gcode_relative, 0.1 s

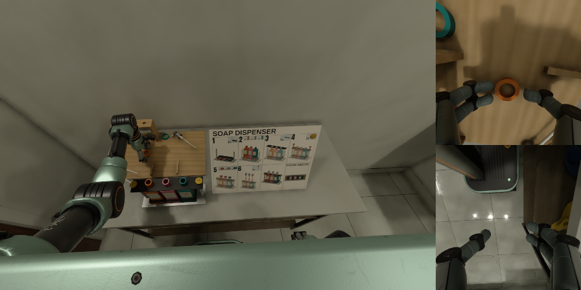R 129 -303 818, 0 0 -100, 100 0 0, 59, tips 0 -39 145, 12 38 146, -12 38 146. L 582 335 817, 2 0 -100, -99 -11 -2, 44, tips 0 31 130, 12 -30 131, -12 -30 131. Base. Camera 123 -4 1545, 56 -3 -83, -5 -100 0

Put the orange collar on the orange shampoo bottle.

T1 G91 G1 X0.0 Y0.0 Z0.0 A0.0 B0.0 C0.0 S60.1
T2 G91 G1 X0.4 Y0.1 Z-1.5 A0.0 B0.0 C0.0 S44.0
